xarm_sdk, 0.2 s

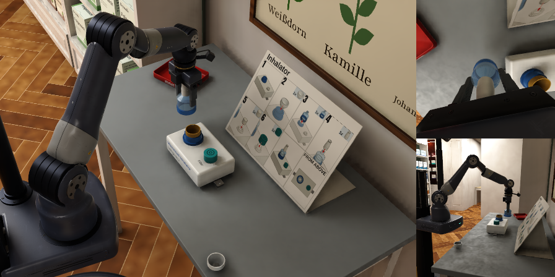R 505 313 120, 0 -1 -100, 30 -96 1, 59. Camera 53 -981 1217, 28 68 -68, 93 -38 0
arm.set_servo_cartesian([505.3, 312.9, 119.9, 179.6, -0.1, 17.2])
arm.set_gripper_position(454)

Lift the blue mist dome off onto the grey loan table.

arm.set_servo_cartesian([507.2, 321.6, 76.7, 179.9, -0.4, 17.5])
arm.set_gripper_position(347)
